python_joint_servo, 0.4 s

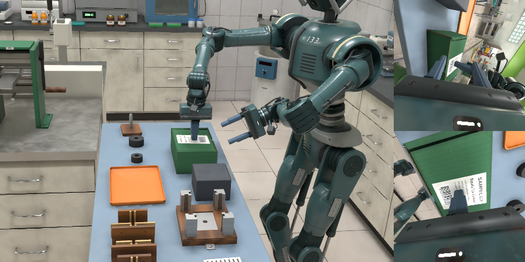R joints 88 13 -107 77 -89 73 -16, 501 -32 946, 1 0 -100, 98 -17 1, 0. L joints 70 28 -116 131 -12 -95 16, 406 53 987, 90 -15 -41, 40 -8 91, 60. Torso joints 482. Base. Camera 1056 1582 1656, -31 -88 -37, -95 31 4
right.servo_j([1.535, 0.226, -1.859, 1.344, -1.549, 1.274, -0.274])
right.gripper.move(0.000)
left.servo_j([1.214, 0.496, -2.026, 2.285, -0.203, -1.657, 0.279])
left.gripper.move(0.060)
torso.move(0.482)
base.move(0.000, 0.000, 0.000)

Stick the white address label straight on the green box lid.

right.servo_j([1.560, 0.248, -1.856, 1.439, -1.551, 1.287, -0.205])
left.servo_j([1.214, 0.495, -2.024, 2.285, -0.201, -1.658, 0.279])
